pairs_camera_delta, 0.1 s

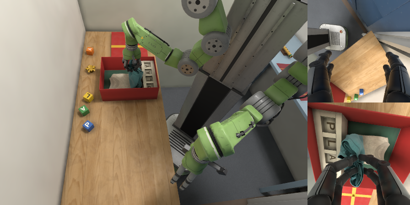R -125 -198 994, -10 53 84, -96 17 -22, 0, tips 17 -8 144, 18 6 143, -18 9 144, -18 -8 144. L 122 226 624, -10 53 84, -54 68 -49, 126, tips 18 74 147, 18 -74 147, -18 -74 146, -18 74 147. Base. Camera 894, 10 -53 -84

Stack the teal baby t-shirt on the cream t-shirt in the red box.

R: position x=-16 y=+3 z=+1 rotation rx=-0.1 ry=+0.6 rz=+0.8 thumb thumb_x=+1 thumb_y=+28 thumb_z=-18 index index_x=+0 index_y=-37 index_z=-28 middle middle_x=+0 middle_y=-40 middle_z=-30 ring ring_x=+0 ring_y=+40 ring_z=-30 | L: position x=+0 y=+0 z=+0 thumb thumb_x=+0 thumb_y=+0 thumb_z=+0 index index_x=+0 index_y=+0 index_z=+0 middle middle_x=+0 middle_y=+0 middle_z=+0 ring ring_x=+0 ring_y=+0 ring_z=+0 | base forward=+0 left=+0 turn_left=+0.0
